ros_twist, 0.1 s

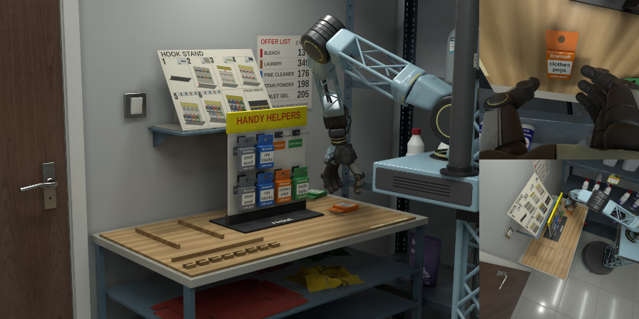R 722 -323 99, -1 -24 -97, 100 7 -2, 74, tips 0 -50 176, 30 47 178, 0 48 178, -30 48 178. Base. Camera -947 1688 658, 74 -65 -17, -66 -75 0

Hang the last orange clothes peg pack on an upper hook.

twist: {linear: {x: 0.001, y: -0.021, z: -0.087}, angular: {x: 0.39, y: -0.01, z: -0.04}}
gripper: {position: 0.074}
thumb: {thumb_x: 0.000, thumb_y: 0.000, thumb_z: 0.000}
index: {index_x: 0.000, index_y: 0.000, index_z: 0.000}
middle: {middle_x: 0.000, middle_y: 0.000, middle_z: 0.000}
ring: {ring_x: 0.000, ring_y: 0.000, ring_z: 0.000}
cmd_vel: {linear: {x: 0.000, y: 0.000}, angular: {z: 0.00}}
